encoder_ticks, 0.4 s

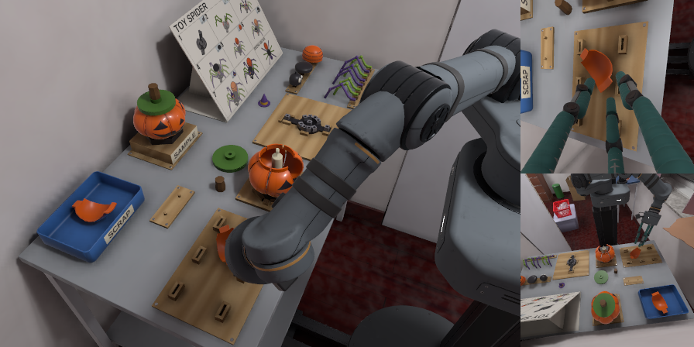R joints 58 -122 71 57 -56 79 -73, 471 199 77, 38 -36 -85, -74 -67 -4, 42. Torso joints 805. Base. Camera 257 576 757, 29 -63 -72, -91 -42 0
2705,662,2855,2695,1415,2946,1221,42,805,0,0,2048

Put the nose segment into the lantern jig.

2623,656,2950,2605,1277,3104,1529,29,805,0,0,2048
